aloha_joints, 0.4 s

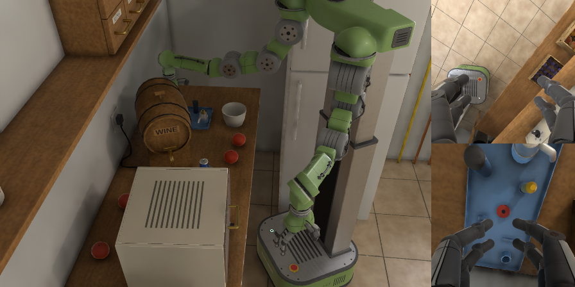R joints 37 28 33 34 39 -117 -73, 518 -531 87, -1 0 -100, 27 96 0, 29, tips 19 -22 147, 18 22 146, -18 23 146, -18 -23 147. L joints 41 -25 76 58 126 139 -89, 372 446 132, 0 0 -100, 100 9 0, 106, tips 18 61 147, 18 -61 147, -18 -61 147, -18 60 146. Torso joints 823. Base. Camera 871 1171 1286, -24 -72 -65, -94 35 -4
[0.710, -0.441, 1.331, 1.008, 2.208, 2.433, -1.554, 0.84, 0.018, 0.061, 0.147, 0.018, -0.061, 0.147, -0.018, -0.061, 0.147, -0.018, 0.060, 0.146, 0.653, 0.482, 0.582, 0.592, 0.683, -2.040, -1.266, 0.23, 0.019, -0.022, 0.147, 0.018, 0.022, 0.146, -0.018, 0.023, 0.146, -0.018, -0.023, 0.147, 0.823, 0.000, 0.000, 0.000]

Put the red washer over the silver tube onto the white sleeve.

[0.710, -0.440, 1.331, 1.008, 2.207, 2.433, -1.554, 0.84, 0.018, 0.061, 0.147, 0.018, -0.061, 0.146, -0.018, -0.061, 0.146, -0.018, 0.061, 0.146, 0.653, 0.531, 0.468, 0.549, 0.599, -1.882, -1.200, 0.23, 0.019, -0.023, 0.147, 0.018, 0.023, 0.146, -0.018, 0.023, 0.146, -0.018, -0.023, 0.146, 0.823, 0.000, 0.000, 0.000]
